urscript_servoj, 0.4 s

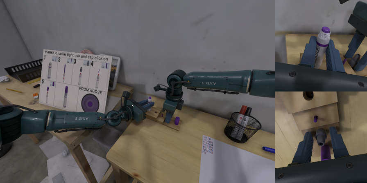R joints 100 32 -111 87 -80 75 -7, 514 -159 25, 0 0 -100, 86 -52 -1, 32. L joints 77 27 -105 93 -48 -23 -51, 567 -70 74, 61 -78 -10, -79 -62 0, 18. Torso joints 243. Base. Camera 118 -1 441, 83 -1 -55, -2 -100 0
servoj([1.7413, 0.5549, -1.9361, 1.5134, -1.3998, 1.3087, -0.1191]) # right
rq_move(182) # right
servoj([1.3504, 0.4674, -1.8343, 1.6296, -0.8450, -0.3954, -0.8839]) # left
rq_move(213) # left
set_torso([0.243])
set_base([0.000, 0.000, 0.0000])

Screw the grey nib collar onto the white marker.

servoj([1.7430, 0.5586, -1.9374, 1.5225, -1.4078, 1.3027, -0.1122]) # right
rq_move(226) # right
rq_move(255) # left
set_base([0.000, 0.000, 0.0001])
